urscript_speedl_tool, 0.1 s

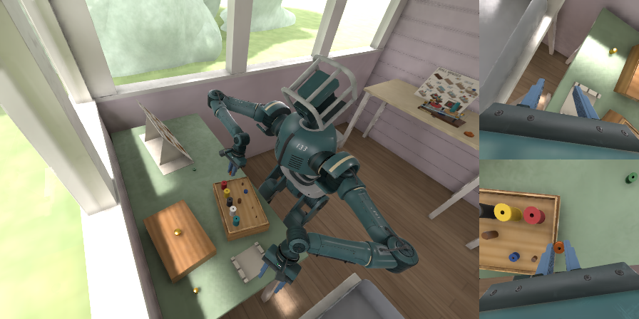R 22 840 756, -18 98 -12, -59 -1 80, 20. L 161 790 228, -27 92 -28, -75 -1 67, 56. Base. Camera 949, 5 70 71, 100 -8 0

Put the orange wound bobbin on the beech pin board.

speedl(in_tool([0.013, -0.231, 0.001, 0.03, 0.00, -0.22]), a=5) # right
rq_move(255) # right
speedl(in_tool([0.000, 0.000, 0.000, 0.00, 0.00, 0.00]), a=5) # left
rq_move(126) # left
set_base([0.000, 0.000, 0.00])
